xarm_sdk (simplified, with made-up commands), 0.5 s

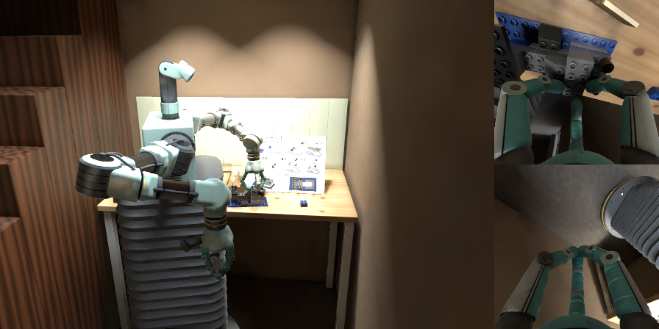R 149 -518 170, 1 -1 -100, 14 99 0, 0, tips 0 -6 146, 7 6 146, -6 6 147. L 377 235 73, 2 -17 -98, 81 58 -9, 32, tips 0 23 133, 23 -15 133, -18 -11 131. Base. Camera 107 -1402 810, 13 93 -34, 99 -14 -1
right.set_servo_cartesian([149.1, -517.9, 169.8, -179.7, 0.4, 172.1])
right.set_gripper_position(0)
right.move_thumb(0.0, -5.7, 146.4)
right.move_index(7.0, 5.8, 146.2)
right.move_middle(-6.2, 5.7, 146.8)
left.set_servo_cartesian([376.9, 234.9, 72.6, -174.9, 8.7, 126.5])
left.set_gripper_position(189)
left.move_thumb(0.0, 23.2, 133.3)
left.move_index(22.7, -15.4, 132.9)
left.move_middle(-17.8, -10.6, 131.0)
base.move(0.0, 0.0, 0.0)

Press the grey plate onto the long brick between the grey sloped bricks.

right.set_servo_cartesian([149.0, -517.9, 169.8, -179.7, 0.4, 172.1])
right.move_thumb(0.0, -2.5, 144.7)
right.move_index(2.3, 4.1, 144.1)
right.move_middle(-1.9, 2.5, 144.5)
left.set_servo_cartesian([377.1, 235.1, 73.0, -174.8, 8.7, 126.6])
left.move_thumb(0.0, 24.1, 133.7)
left.move_index(22.5, -16.2, 132.9)
left.move_middle(-17.5, -10.5, 131.0)
base.move(-0.1, 0.0, 0.0)
